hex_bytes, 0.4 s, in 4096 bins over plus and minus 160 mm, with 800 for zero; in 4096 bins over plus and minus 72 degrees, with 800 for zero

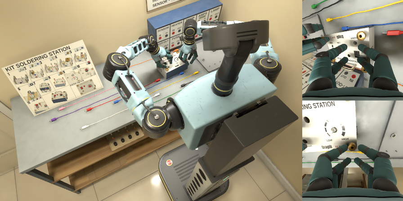R 174 873 839, 4 100 -7, 89 0 45, 22, tips 19 -18 131, 19 20 131, -19 11 130, -19 -11 130. L 45 870 833, 47 87 17, -82 50 -28, 23, tips 19 20 131, 19 -20 131, -19 -19 131, -19 20 131. Base. Camera 963, -4 84 54, 100 5 0

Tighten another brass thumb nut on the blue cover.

84A8A87F97848052C0CD98008108098007D780080080A80C8007F680C8008008008008008009FF800800800800800800800800800800800800800800800
